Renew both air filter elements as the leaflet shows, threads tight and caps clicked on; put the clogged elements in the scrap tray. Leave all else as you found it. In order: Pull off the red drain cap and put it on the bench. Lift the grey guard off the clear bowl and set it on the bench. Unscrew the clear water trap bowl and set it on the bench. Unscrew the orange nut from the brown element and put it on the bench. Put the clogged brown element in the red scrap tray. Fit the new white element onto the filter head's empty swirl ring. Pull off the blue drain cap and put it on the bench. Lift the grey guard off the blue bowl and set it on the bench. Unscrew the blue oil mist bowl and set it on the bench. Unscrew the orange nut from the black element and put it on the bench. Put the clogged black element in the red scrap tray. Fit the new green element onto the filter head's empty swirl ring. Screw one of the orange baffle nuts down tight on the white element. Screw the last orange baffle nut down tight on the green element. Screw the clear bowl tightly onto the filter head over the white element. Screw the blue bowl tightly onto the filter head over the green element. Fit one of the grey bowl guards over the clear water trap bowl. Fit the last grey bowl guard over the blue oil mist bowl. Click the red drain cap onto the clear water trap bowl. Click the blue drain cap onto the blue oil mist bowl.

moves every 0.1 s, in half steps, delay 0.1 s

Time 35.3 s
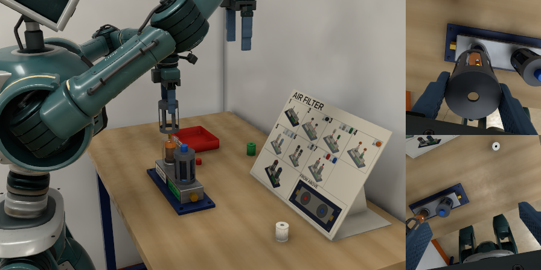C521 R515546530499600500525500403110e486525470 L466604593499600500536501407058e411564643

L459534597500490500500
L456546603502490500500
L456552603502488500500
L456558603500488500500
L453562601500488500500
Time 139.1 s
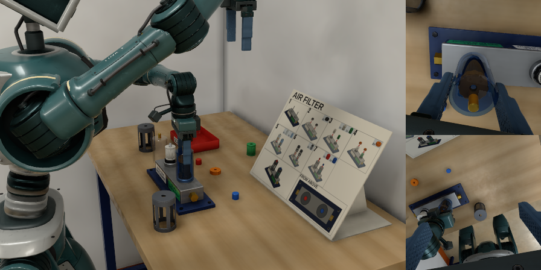C521 R515546531499600500525500403110e486525470 L480632561500600500453500589051e443584626

L498496498500388500500
L500500498500390500500
L500500500500392502500
L500500500500410502500
L500498500500434500500e500498500
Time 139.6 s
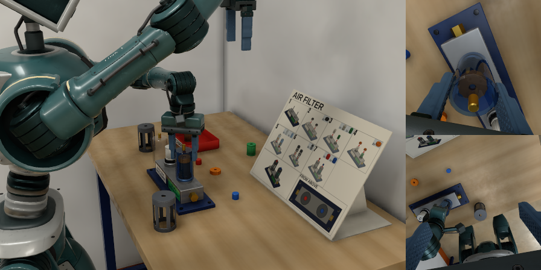C521 R514546531499600500525500403110e486525470 L480632561499600500400499505051e443588625

L500492500500464500500
L500488500500488500500
L500492500
hold
hold
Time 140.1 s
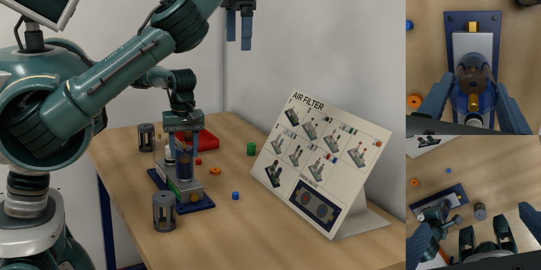C521 R514546531499600500525500403110e486525470 L480630561500600500402500482051e443586625

L500484500500520500500
L500466500500546500500
L500448500500568500500
L500436500500582500500e510446503
L503434495500590500500e512436502
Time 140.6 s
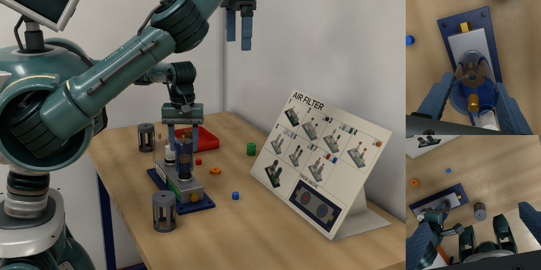C521 R514546531499600500525500403110e486525470 L480621561500600500402500522051e445579626

L509444491500592500500e514440496
L522470471500592500500e531462474
L539500448500590500500e548490453
L551534430500590500500e556514440
L556554424498592500500
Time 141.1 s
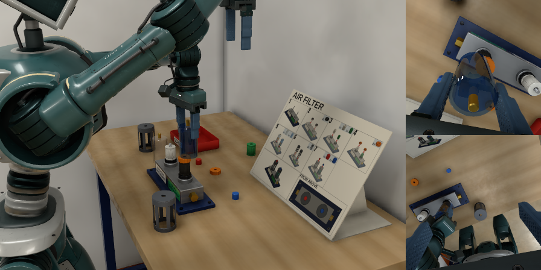C521 R514546530499600500524500403110e486525470 L488615550499600500461499592051e455572617

L554568424498592500500
L551580430500592498500
L544588441499590496500
L536592451498590498500
L524580468498592498500
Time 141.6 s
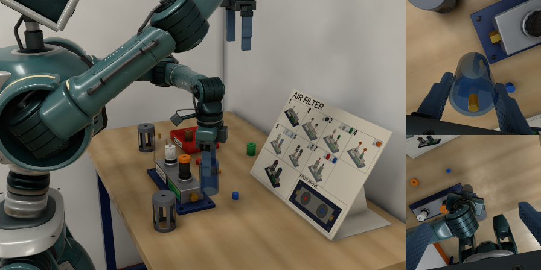C521 R514546530500600500525500403110e486525470 L500635534499600500538500593051e466581599

L512564484498588498500
L503544495498574498500
L502526500500554500500
L500512500500530500500
hold
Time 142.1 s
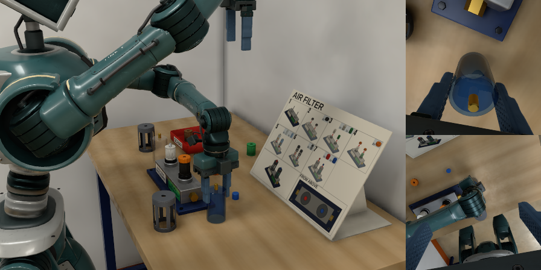C521 R514546531500600500525500403110e486525470 L502648531500600500587500549051e466585596

hold
L500500500500500500500
hold
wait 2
L500500500500500500515
L500500500500500500514
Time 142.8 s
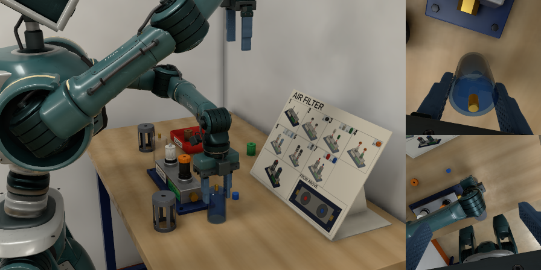C521 R514546531499600500525500403110e486525470 L502648531500600500588500547056e466585596

hold
hold
hold
L500490500500518500500
L498478500500544500500
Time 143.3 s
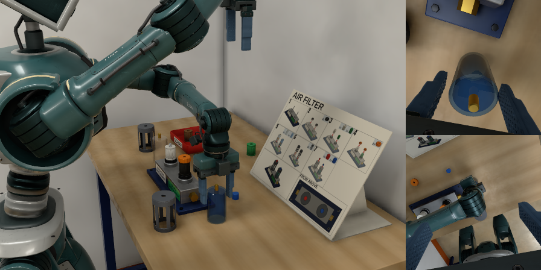C521 R514546531499600500525500403110e486525470 L502646531500600500593500537065e466584596

L498460500500572500500
L500444502500596500500
L495436509500604502500
L486434518500606502485
L469438541500608500500
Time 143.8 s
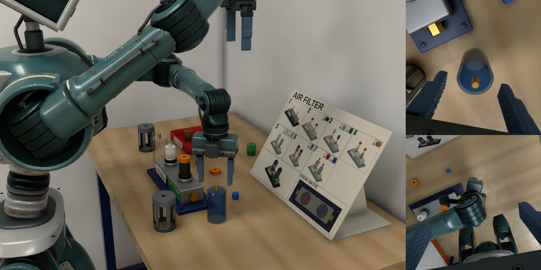C521 R514546530499600500525500403110e486525470 L501632533500600500591500458062e466575599

L450448565500608500500
L441462583500606500500
L437476587500606502500
L439498583500606502500
L444518574500606502500
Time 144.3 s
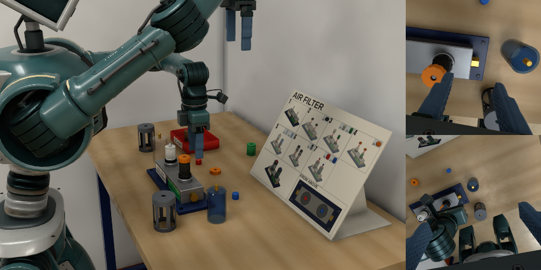C521 R514546531499600500525500403110e486525470 L484624556500600499501499400050e452570621

L461536552502606502500
L479546525502606502500
L493540509500592500500
L500526502500570500460
L500514500500540500460
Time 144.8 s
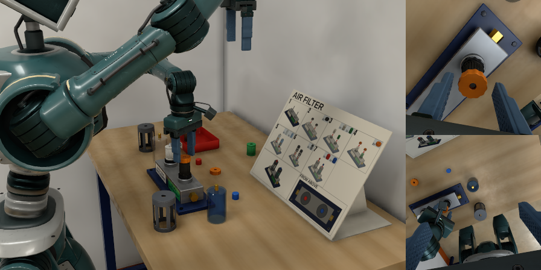C521 R514546531499600500525500403110e486525470 L480632561500600500430500428045e444574627

L500504500500514500460
L500500500500502500464
hold
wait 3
L498500500500474500500e502494498
L498500500500444500500
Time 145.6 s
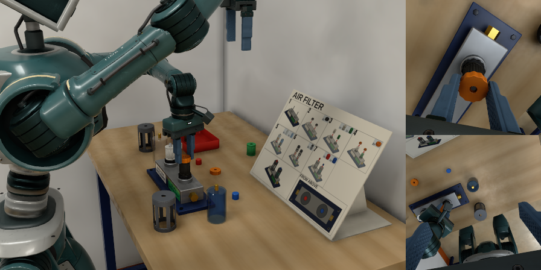C521 R514546531499600500525500403110e486525470 L480633561500600500428500431032e445574627

L498500500500416500500
L498500500500396502500
L498500500500388500500
L498500500500386500500
L498500500500386500500
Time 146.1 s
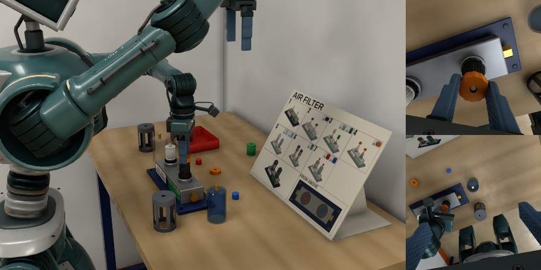C521 R514546531499600500525500403110e486525470 L480633561500600500508500400032e444576627

L498500498500386500500e500504500
L498500498500386500500
L498500498500386500500
L498500500500386500500
L498500500500386500500e500500500
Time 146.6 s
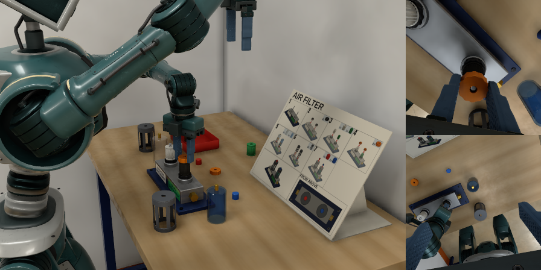C521 R515546531499600500525500403110e486525470 L480633561500600500596500471032e444578627

L498500498500386500500
L498500498500386500500
L498500498500386500500
L498500498500386500500
L498500498500386500500
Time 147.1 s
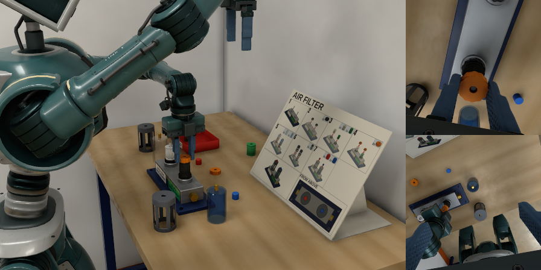C521 R514546531499600500525500403110e486525470 L480633561500600500570500572032e444579627

L498500498500386500500
L498500498500386500500
L498500498500386500500e498506500
L498500498500386500500
L498500498500386500500
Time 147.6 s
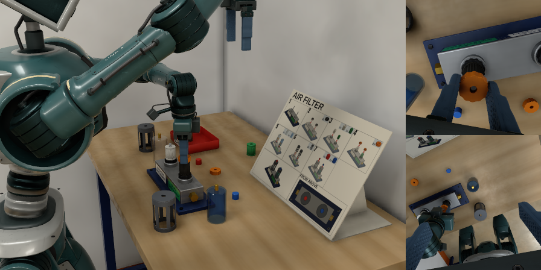C521 R514546531499600500525500403110e486525470 L480633561499600500480500598032e444582626

L498500498500386500500
L498500498500386500500e500502500
L498500498500386500500
L498500498500390500500
L498500498500408500500
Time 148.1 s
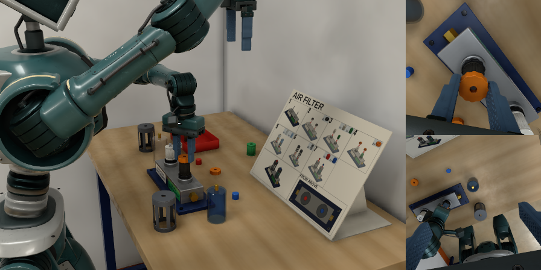C521 R515546531499600500525500403110e486525470 L480633561500600500404500528032e443584626

L498500498500436500514
L498500498500490500512
L498500498500542500500
L502500500500582500500
L502500502500606500500
